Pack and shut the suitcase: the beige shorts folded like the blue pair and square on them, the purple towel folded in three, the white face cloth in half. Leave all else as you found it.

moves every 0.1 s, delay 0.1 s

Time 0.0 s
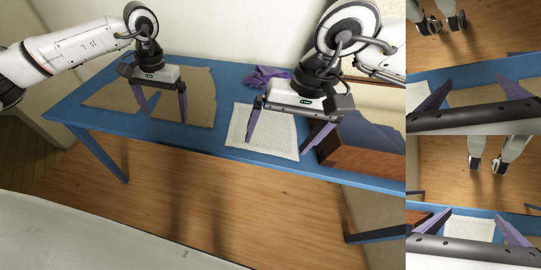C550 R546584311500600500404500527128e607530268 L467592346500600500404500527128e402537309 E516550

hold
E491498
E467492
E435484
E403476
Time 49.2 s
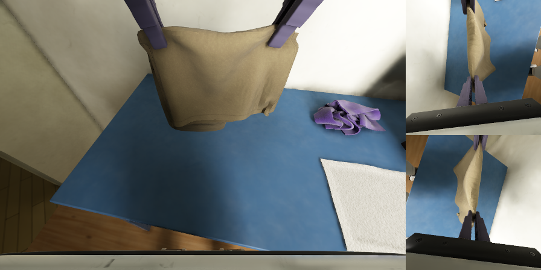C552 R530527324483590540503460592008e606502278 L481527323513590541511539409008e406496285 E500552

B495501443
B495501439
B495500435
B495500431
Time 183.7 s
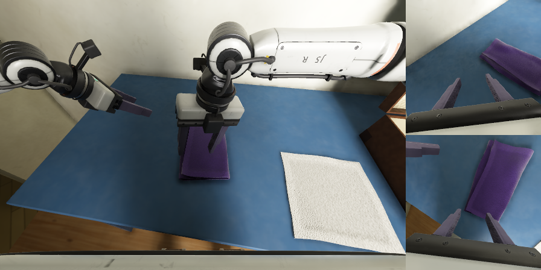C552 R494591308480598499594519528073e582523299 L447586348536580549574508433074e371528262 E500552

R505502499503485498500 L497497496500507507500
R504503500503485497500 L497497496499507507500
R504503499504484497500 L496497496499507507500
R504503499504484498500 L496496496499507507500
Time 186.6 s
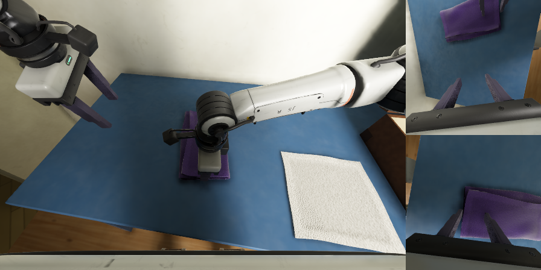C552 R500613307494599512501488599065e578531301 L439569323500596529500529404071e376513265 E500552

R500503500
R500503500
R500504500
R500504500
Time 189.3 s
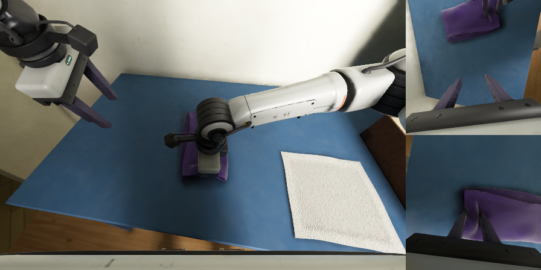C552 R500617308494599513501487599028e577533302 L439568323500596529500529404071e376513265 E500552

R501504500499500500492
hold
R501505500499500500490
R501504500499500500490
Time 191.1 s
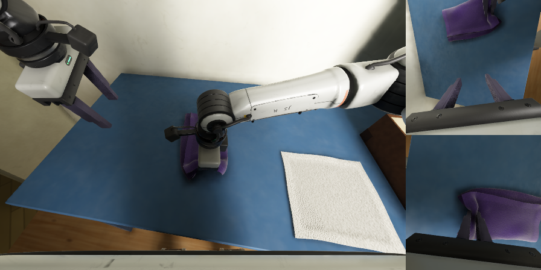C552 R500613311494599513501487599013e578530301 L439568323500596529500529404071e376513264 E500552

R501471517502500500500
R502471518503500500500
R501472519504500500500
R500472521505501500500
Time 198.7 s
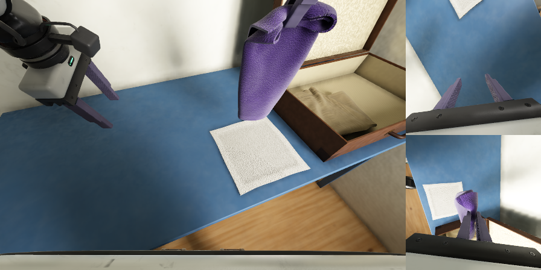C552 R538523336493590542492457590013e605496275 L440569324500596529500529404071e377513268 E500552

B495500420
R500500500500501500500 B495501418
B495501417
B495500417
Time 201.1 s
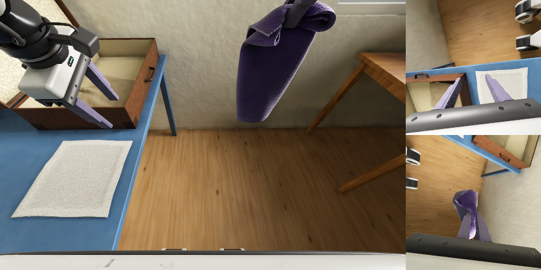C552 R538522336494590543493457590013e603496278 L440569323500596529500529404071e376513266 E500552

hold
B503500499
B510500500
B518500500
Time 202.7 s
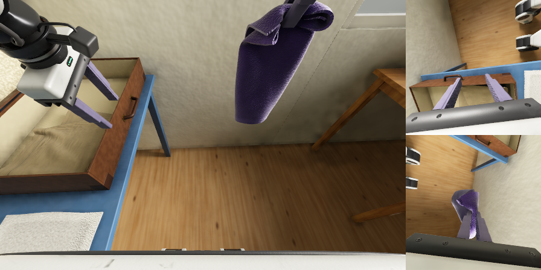C552 R537523336493590543493457590013e602496283 L440569323500596529500529404071e376513268 E500552

B568500500
B565500501
B562500501
B558500500
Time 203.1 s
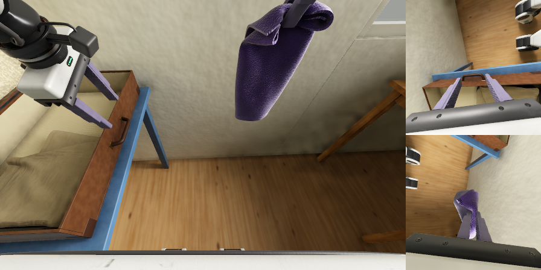C552 R537523336493590542493457590013e602496282 L440569323500596529500529404071e376513268 E500552

B554500500
B548500500
B542500500
B536500500
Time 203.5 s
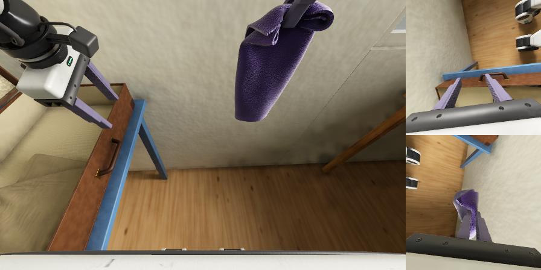C552 R537523336493590542493457590013e602496281 L440569323500596529500529404071e376513266 E500552

B529500500
B521500500
B513500500
hold
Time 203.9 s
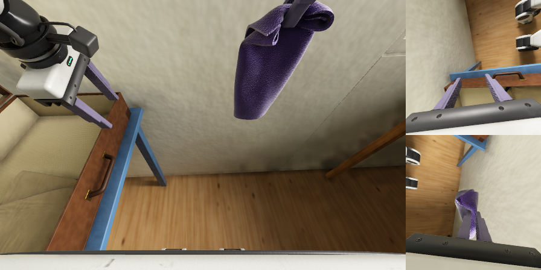C552 R537523336493590542493457590013e602496279 L440569323500596529500529404071e376513265 E500552

B501500503
B500500510
B501500519
B503500527
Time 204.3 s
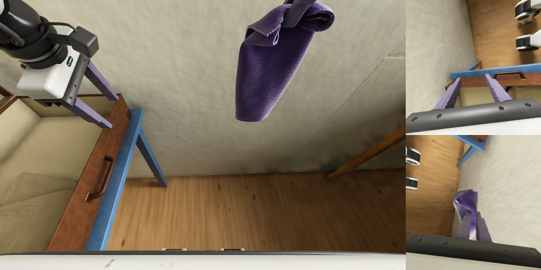C552 R537522336493590543493457590013e601496280 L440569323500596529500529404071e375513263 E500552

R499500500 L499500500 B504500535
L499500500 B504500542
R499500500 L499500499 B504500548
L499500499 B504501554
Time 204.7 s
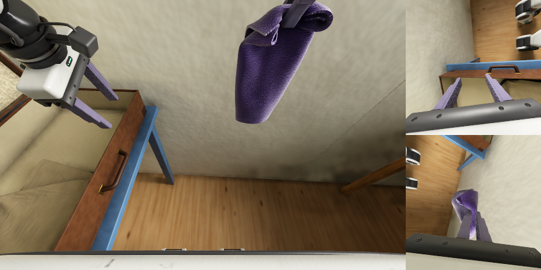C552 R537523336493590542493457590013e601496281 L439569323500596529500529404071e374514262 E500552

R499500500501499500500 B504501560
B505500565
R500499500 B505500570
B506500573
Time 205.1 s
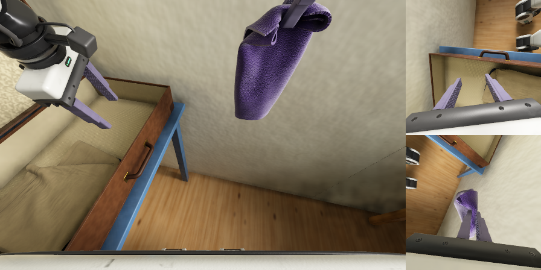C552 R537523336493590543492456590013e600496282 L439569323500596530500529404071e374514261 E500552

B506500576
R499500500 B506501579
B506501580
R499500500500499500500 L499500499 B506501580
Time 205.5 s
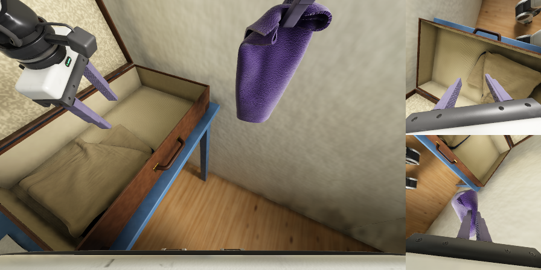C552 R537523336493590543492457590013e600496282 L439569323500596529500529404071e374514261 E500552

B506500580
B506500579
R500499499 B506500578
B506501575
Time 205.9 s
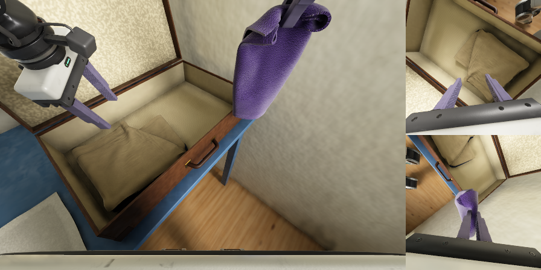C552 R537523336493590543492457590013e600496282 L439569323500596529500529404071e374514260 E500552

B505501571
B505500567
B505500562
R501500500 B504500557
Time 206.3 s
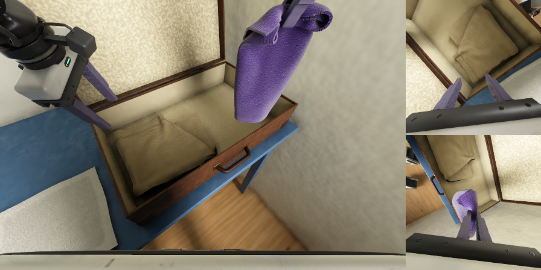C552 R537522336493590543492457590013e601496282 L439569323500596530500530404071e374514261 E500552

L500500501 B504500551
B504500544
R501500500 L501500500 B503500537
R501500500500500500500 B502500530
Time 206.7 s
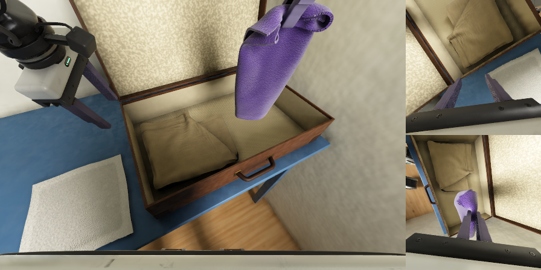C552 R537523336493590543492457590013e601496280 L439569323500596529500529404071e375514263 E500552

L501500500 B501500522
B501500514
R502500500 B501500507
L501500500
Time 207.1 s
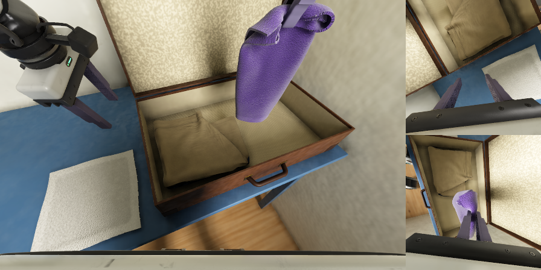C552 R537523336493590543492457590013e602496279 L439569323500596529500529404071e375514264 E500552

hold
hold
R499499500500500500500
hold
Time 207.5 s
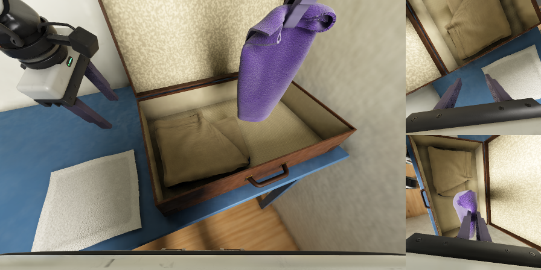C552 R537523336493590543492457590013e602496279 L440569323500596529500529404071e376514265 E500552

hold
hold
hold
hold
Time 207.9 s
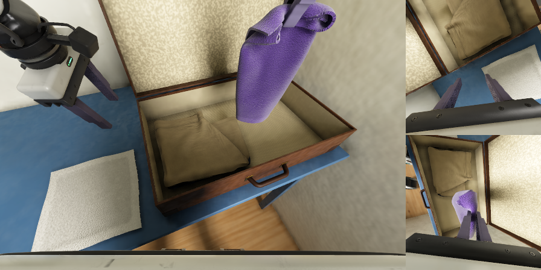C552 R537522336493590543492457590013e602496279 L440569323500596529500529404071e376514265 E500552

hold
hold
hold
hold
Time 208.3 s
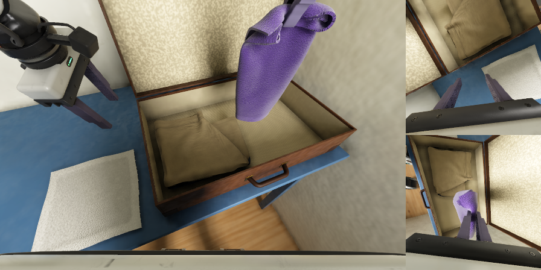C552 R537522336493590543492457590013e602496279 L440569323500596529500529404071e376514265 E500552

hold
hold
hold
hold
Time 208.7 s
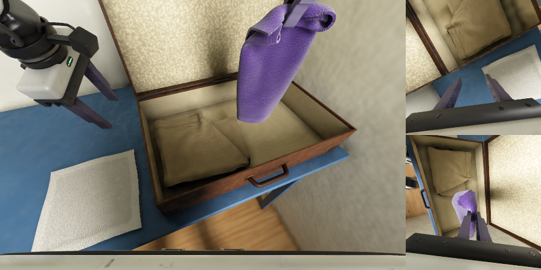C552 R537522336493590543492457590013e602496279 L440569323500596529500529404071e376514265 E500552

hold
hold
hold
hold
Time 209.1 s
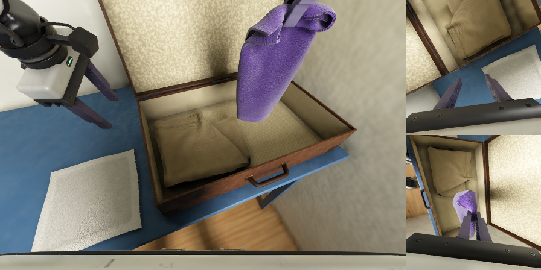C552 R537522336493590543492457590013e602496279 L440569323500596529500529404071e376514265 E500552

hold
hold
hold
hold
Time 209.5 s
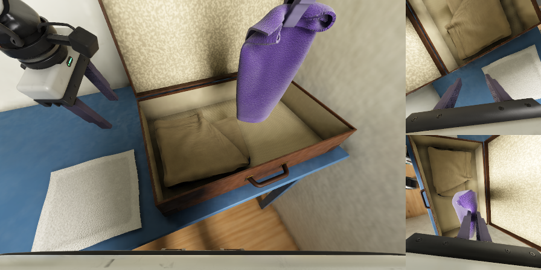C552 R537522336493590543492457590013e602496279 L440569323500596529500529404071e376514265 E500552

hold
hold
hold
hold
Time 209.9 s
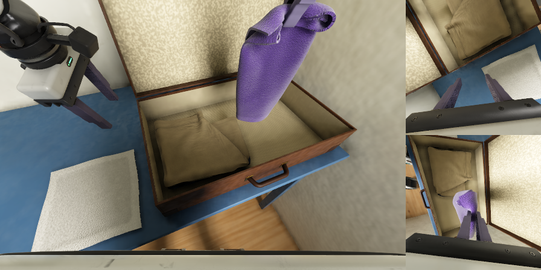C552 R537522336493590543492457590013e602496279 L440569323500596529500529404071e376514265 E500552

hold
hold
hold
hold
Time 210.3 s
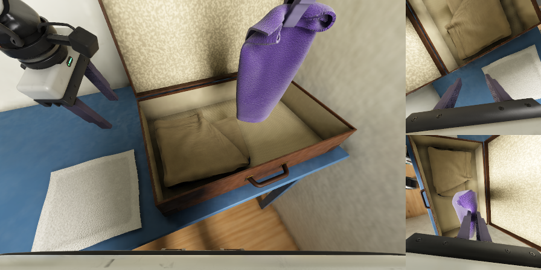C552 R537522336493590543492457590013e602496279 L440569323500596529500529404071e376514265 E500552

hold
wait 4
R501500501
R505500506500499500500
R509500512501497500500
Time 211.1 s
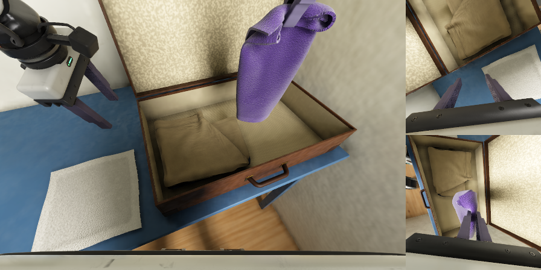C552 R538522337493590543492457590013e603497279 L440569323500596529500529404071e376514265 E500552

R513500518501496499500
R516500522502496499500
R516500525502495499500
R516500525502495499500
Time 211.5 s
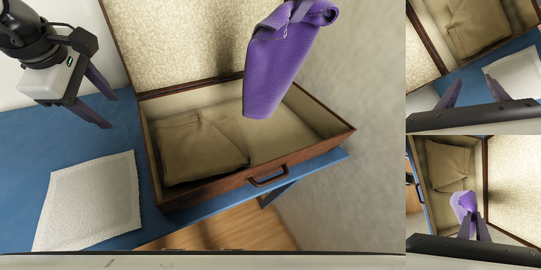C552 R544522345491589544487455589013e604499279 L440569323500596529500529404071e376514265 E500552

R515500526502495499500
R514500526503495500500
R513500527503495499500
R512500527502495499500
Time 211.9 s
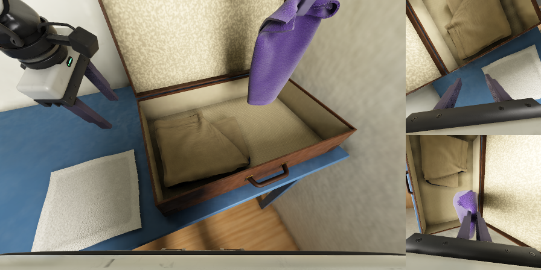C552 R550523357488588545480453586013e604502281 L440569323500596529500529404071e376514265 E500552

R509502528502495499500
R509504528503496499500
R508506527503497499500
R507509526502497500500
